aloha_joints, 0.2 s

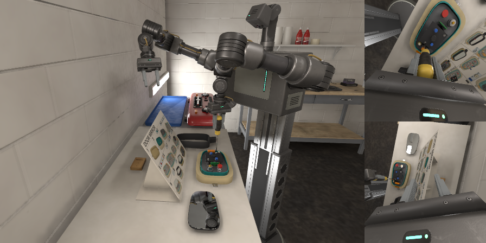R joints 118 47 -98 99 -67 31 -101, 552 -230 439, 13 51 -85, 97 -26 0, 46. L joints 108 -18 -101 122 -67 5 127, 274 -64 223, 0 0 -100, 98 -22 0, 29. Torso joints 889. Base. Camera 987 677 625, -52 -78 -35, -83 55 0
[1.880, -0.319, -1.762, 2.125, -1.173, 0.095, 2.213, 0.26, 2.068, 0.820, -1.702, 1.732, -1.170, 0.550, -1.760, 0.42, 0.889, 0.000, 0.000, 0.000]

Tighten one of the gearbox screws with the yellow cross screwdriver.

[1.856, -0.329, -1.775, 2.116, -1.185, 0.080, 2.367, 0.00, 2.067, 0.821, -1.702, 1.732, -1.170, 0.550, -1.761, 0.42, 0.889, 0.000, 0.000, 0.000]
